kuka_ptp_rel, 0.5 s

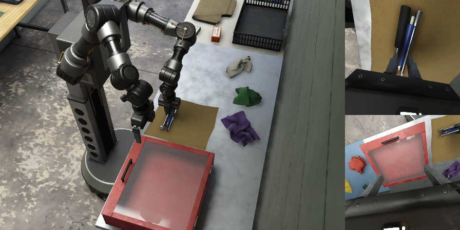R joints 149 -5 140 105 34 47 173, 485 -407 413, 0 0 -100, 0 100 0, 110. L joints 85 -5 -113 93 -68 -6 101, 428 -18 49, 0 0 -100, 100 5 0, 27. Torso joints 842. Base. Camera 928 -1167 1545, -25 59 -77, 93 36 -3

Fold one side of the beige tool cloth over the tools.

R: PTP_REL {A1 0.03, A2 0.13, A3 -0.05, A4 -0.17, A5 0.03, A6 0.17, A7 -0.02}
L: PTP_REL {A1 0.84, A2 8.05, A3 0.23, A4 20.68, A5 -2.68, A6 -6.48, A7 11.52}
L: GRIP(30.5)
SET_torso({t1 -1.1})
